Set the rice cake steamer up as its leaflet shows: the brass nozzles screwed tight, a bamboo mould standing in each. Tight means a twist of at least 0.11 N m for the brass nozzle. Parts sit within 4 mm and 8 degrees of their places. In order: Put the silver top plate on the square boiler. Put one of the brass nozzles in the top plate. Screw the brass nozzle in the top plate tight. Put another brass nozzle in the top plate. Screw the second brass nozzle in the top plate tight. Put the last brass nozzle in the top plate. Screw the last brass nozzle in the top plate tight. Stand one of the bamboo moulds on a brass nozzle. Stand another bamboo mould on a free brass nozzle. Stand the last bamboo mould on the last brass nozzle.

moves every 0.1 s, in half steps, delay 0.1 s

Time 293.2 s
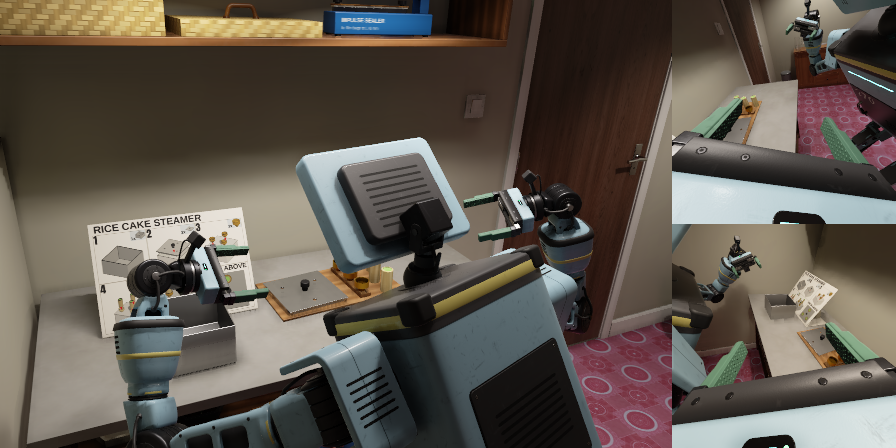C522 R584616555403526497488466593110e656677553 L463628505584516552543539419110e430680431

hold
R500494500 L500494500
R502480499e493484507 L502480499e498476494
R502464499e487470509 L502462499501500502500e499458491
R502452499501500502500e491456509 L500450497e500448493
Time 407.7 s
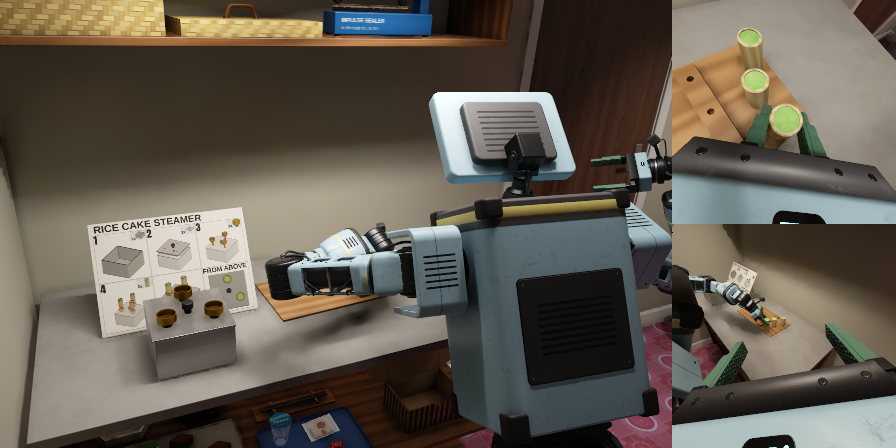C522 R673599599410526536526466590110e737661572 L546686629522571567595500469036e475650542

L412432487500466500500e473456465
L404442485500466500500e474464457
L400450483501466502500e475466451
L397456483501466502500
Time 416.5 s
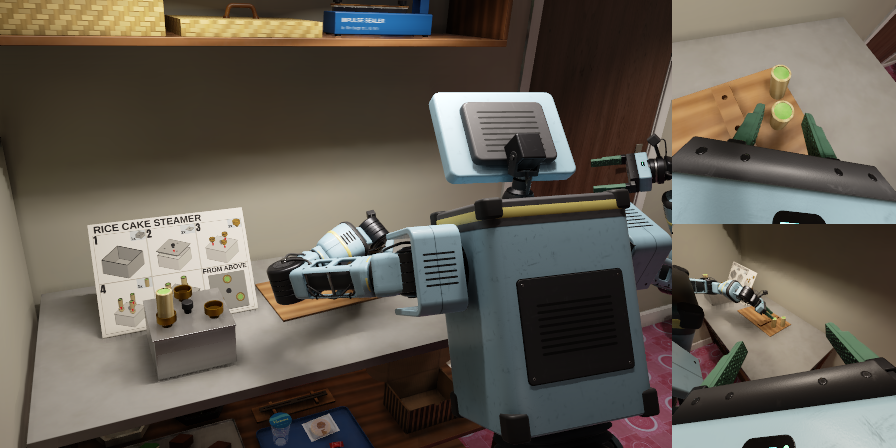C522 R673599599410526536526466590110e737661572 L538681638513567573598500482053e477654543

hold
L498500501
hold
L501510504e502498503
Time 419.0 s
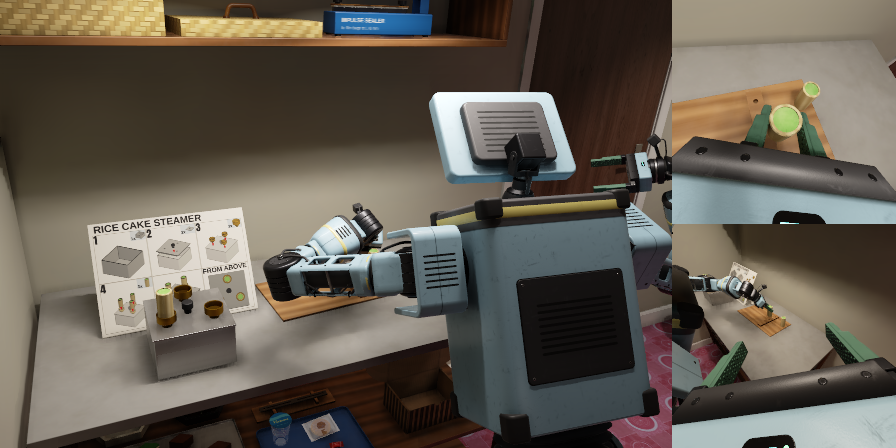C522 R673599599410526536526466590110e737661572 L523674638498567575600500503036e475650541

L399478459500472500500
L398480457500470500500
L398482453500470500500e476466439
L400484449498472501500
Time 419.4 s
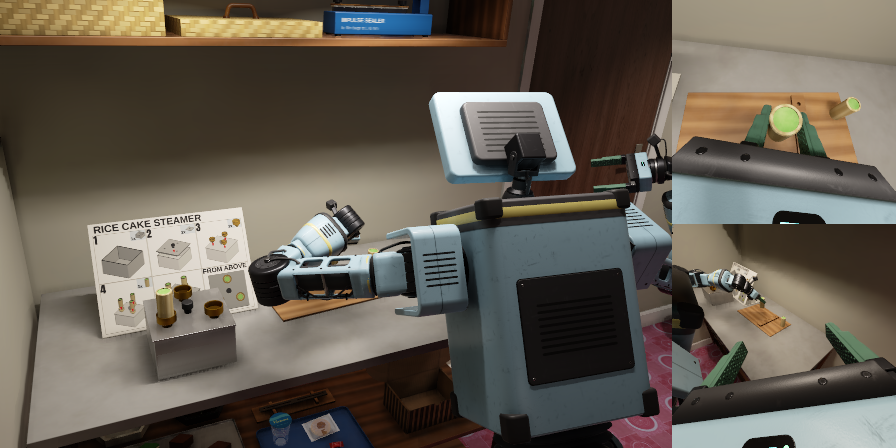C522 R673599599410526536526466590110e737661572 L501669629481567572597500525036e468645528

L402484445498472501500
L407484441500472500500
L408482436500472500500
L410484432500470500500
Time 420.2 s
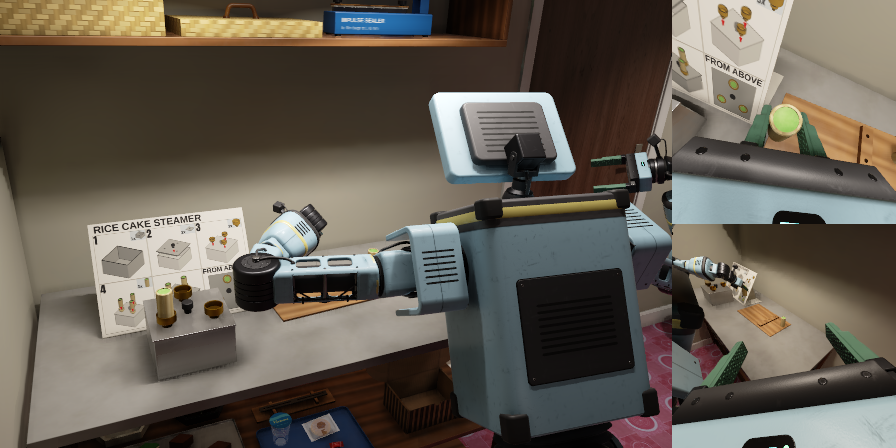C522 R673599599410526536526466590110e737661572 L460662600452567557577500564036e464630497

L420484422500472500500
L420484419500470500500
L425484418500472500500e519468444
L426484417498472501500
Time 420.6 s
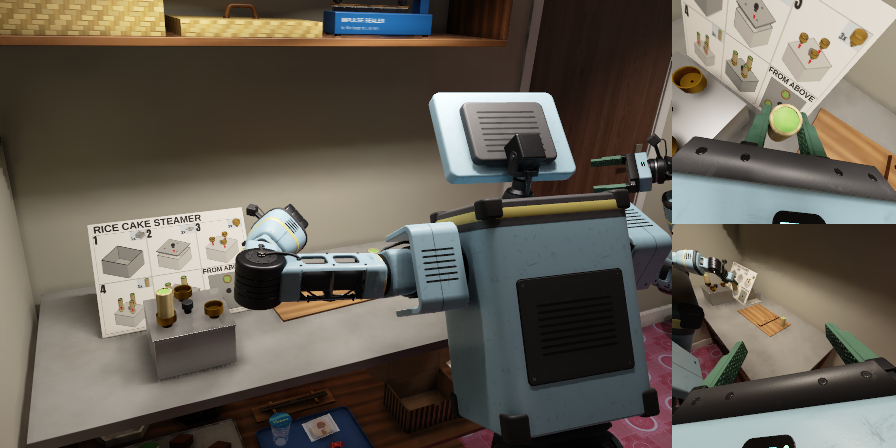C522 R673599599410526536526466590110e737661572 L444659585443567547563500577036e467620482

L425482416498470501500
L429486413500472500500
L433486415500472500500
L444486432500480500500
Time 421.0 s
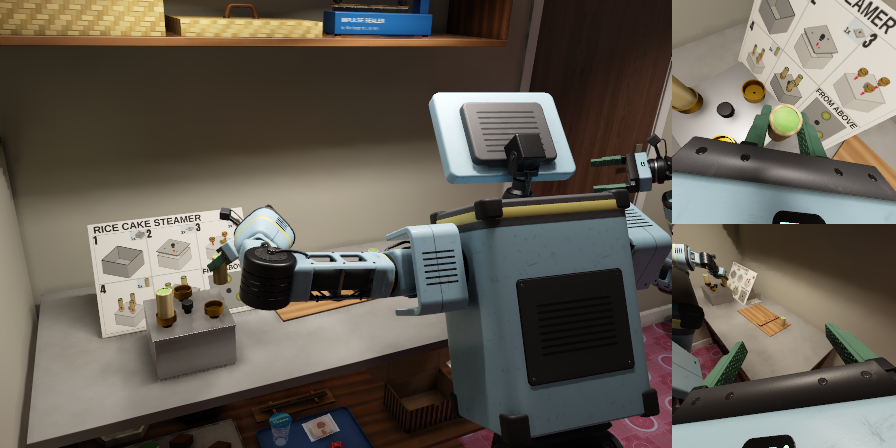C522 R673599599410526536526466590110e737661572 L426656564433567532543500590036e472613471

L461490452498488501500
L480496475498494501500
L495498493
hold
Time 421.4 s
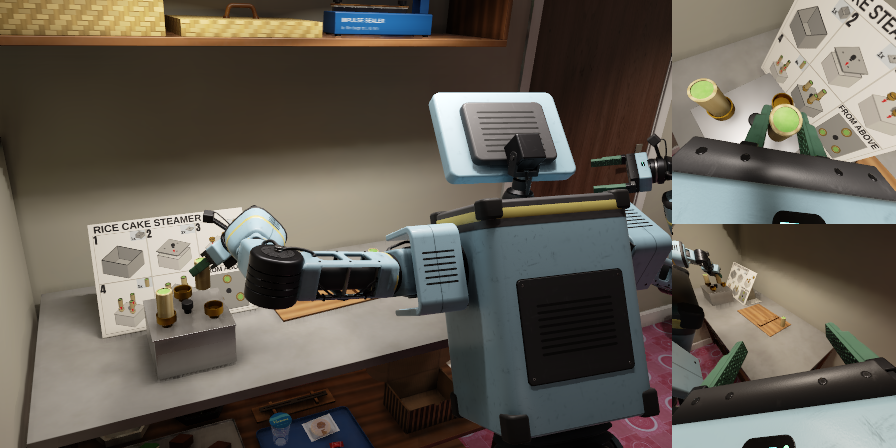C522 R673599599410526536526466590110e737661572 L419654555430567526535501594036e475610466

hold
L478502511
L455502520
L443504523
L443506523
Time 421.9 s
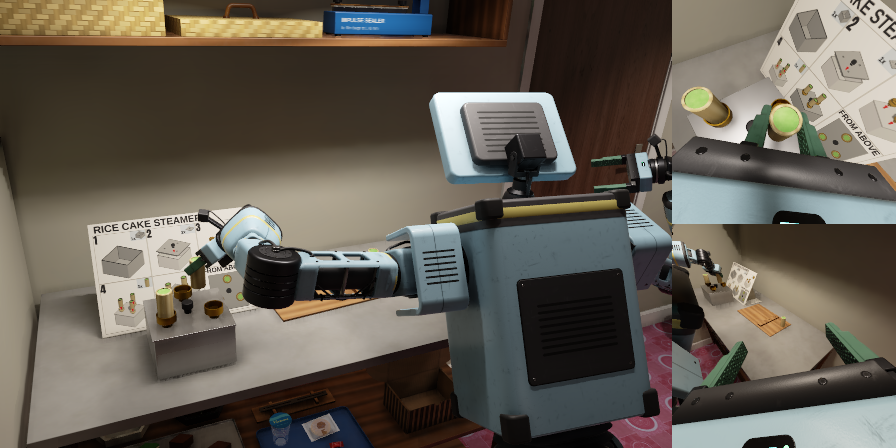C522 R673599599410526536526466590110e737661572 L414654557430567526535501594036e473612469

L458514517
L477522509
L491524504501500502500
L498522501
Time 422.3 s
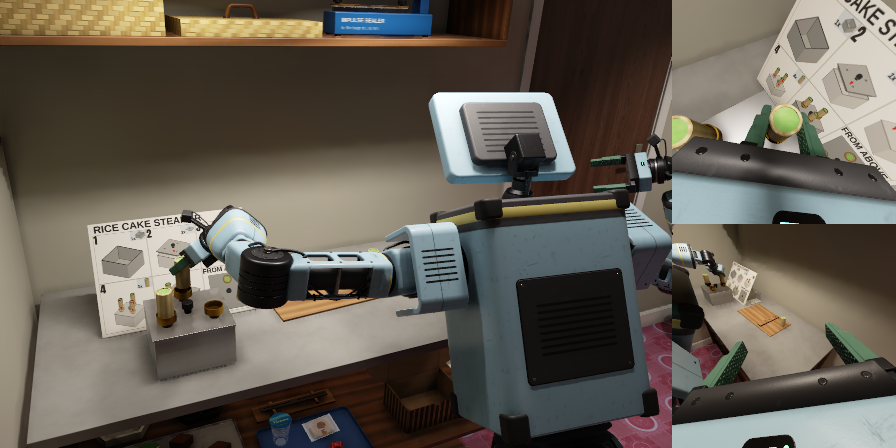C522 R673599599410526536526466590110e737661572 L405657561430567526535501594036e470615475

L500520500
L502520499
hold
L500502500
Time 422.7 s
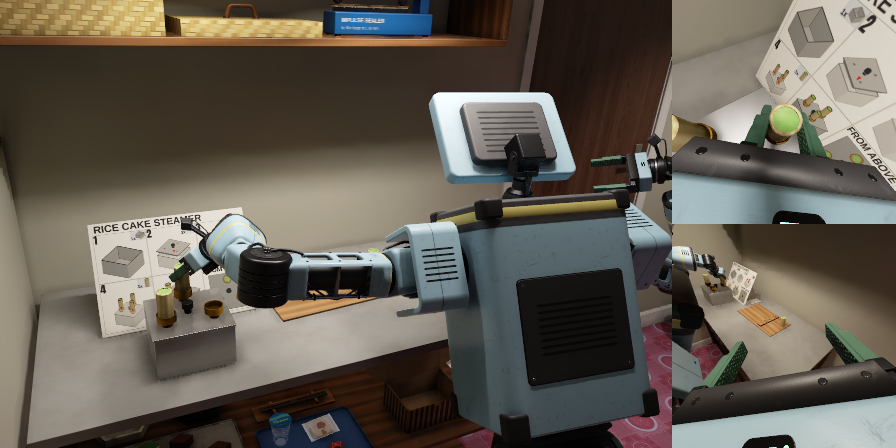C522 R673599599410526536526466590110e737661572 L405662561430567526535501594036e470615475

hold
hold
L500500500500500500517
hold
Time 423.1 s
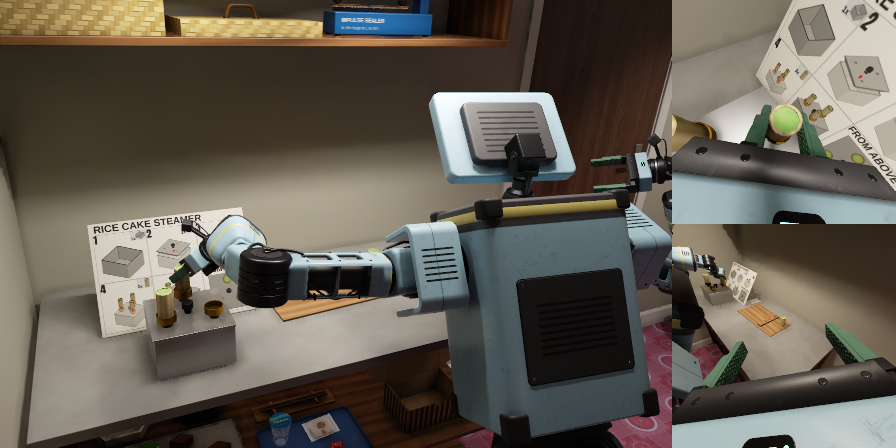C522 R673599599410526536526466590110e737661572 L405662561430567526535500594037e470615475

hold
L500500500
L503484500
L507454500500502500500e503500493
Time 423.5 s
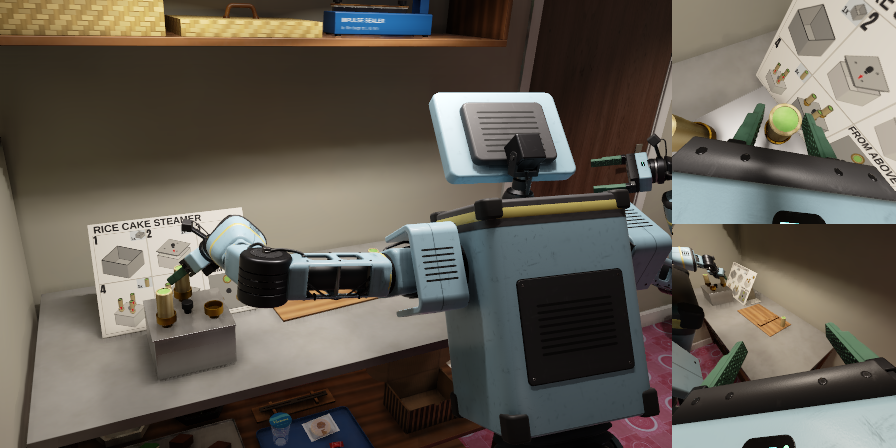C522 R673599599410526536526466590110e737661572 L405662561430567526535501594053e470615475

L517426500499508498500e507494485
L529410506500516497500e509492481
L543408519499522498500
L556416531499524498500
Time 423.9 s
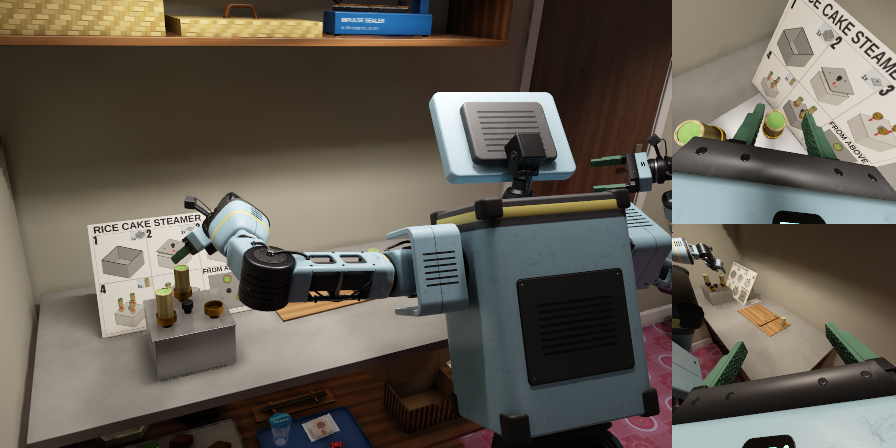C522 R673599599410526536526466590110e737661572 L410645562433567532543500590053e471614472

L568434545498524497500
L578450555498524497500
L584466560498522497500
L587478563499522498500
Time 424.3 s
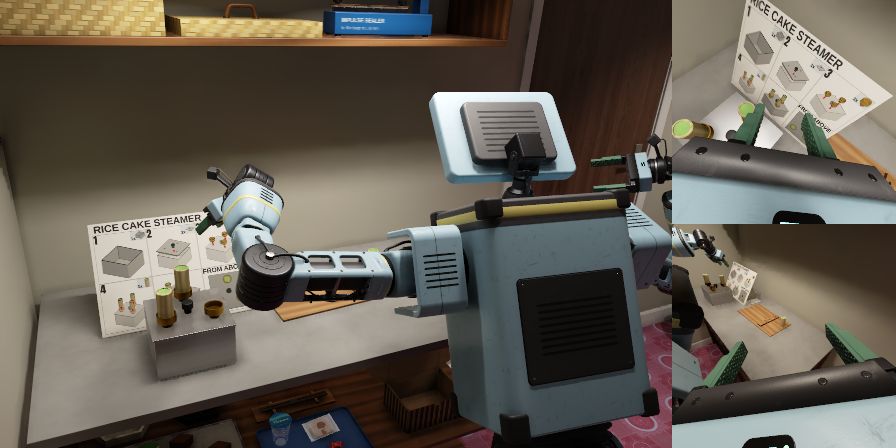C522 R673599599410526536526466590110e737661572 L426631572441569542559501581053e470615475

L589488567500524497500
L588496568498524497500
L589502569498524497500
L588508568499522498500
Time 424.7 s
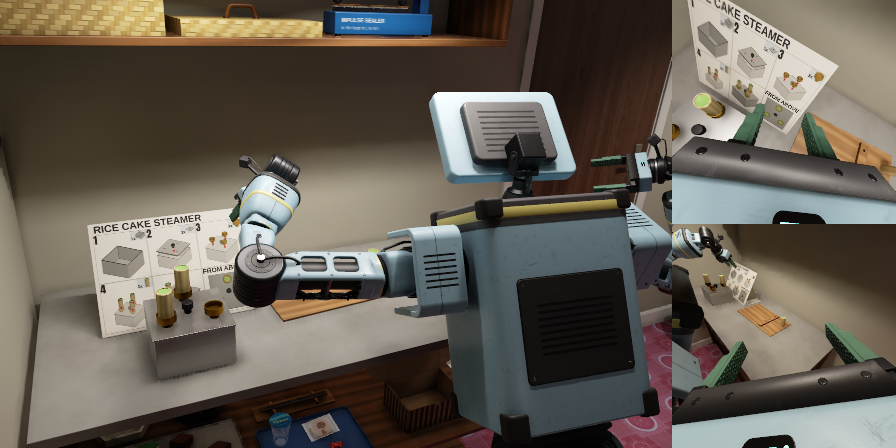C522 R673599599410526536526466590110e737661572 L445629587451571551573501569053e466621487

L589512567499524498500
L589516567499524498500e494528575
L588520565499524498500e500524576
L588524565499524498500e503526574
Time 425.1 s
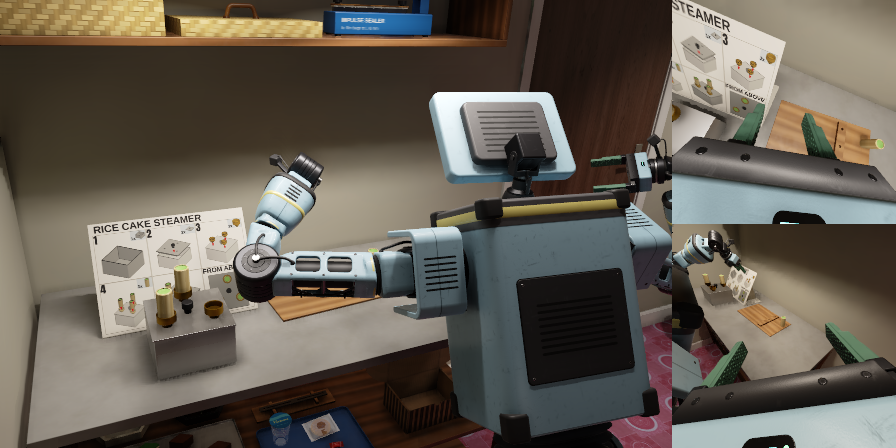C522 R673599599410526536526466590110e737661572 L465632602462572558584501555053e463628503

L585530565496524498500e508524577
L584534563496522498500
L586538562499522498500
L586540562499524498500
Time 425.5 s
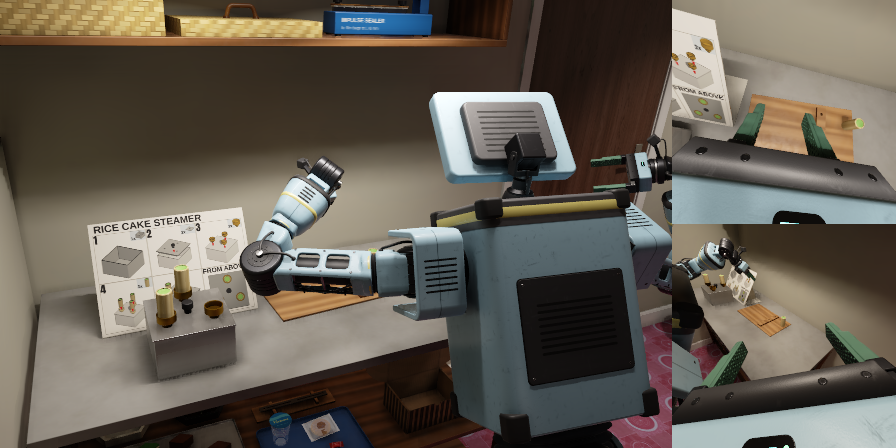C522 R673599599410526536526466590110e737661572 L484639616473574562592501539053e465634520

L582544560497524500500
L581546558497524500500
L581550558499524498500
L581552558499524498500
